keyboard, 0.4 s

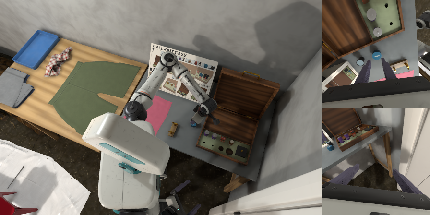R 68 1304 125, 63 56 53, 38 37 -85, 128. L 102 1221 532, -20 97 16, -62 0 -78, 40. Base. Camera 2114, -7 89 45, 100 8 0

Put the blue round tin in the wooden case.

L> a6 f12 s2
